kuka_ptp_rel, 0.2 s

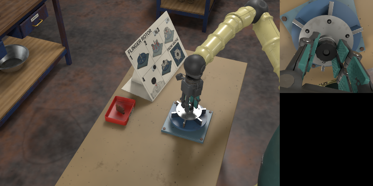R joints 128 46 72 124 -63 -85 -67, 554 -123 944, 0 0 -100, -64 -77 0, 35. Torso joints 429. Base. Camera 362 902 2030, 28 -66 -70, -93 -37 -2

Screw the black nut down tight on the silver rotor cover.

PTP_REL {A1 2.64, A2 -0.45, A3 -3.18, A4 0.22, A5 0.87, A6 2.29, A7 22.47}
GRIP(0.0)
SET_torso({t1 1.1})
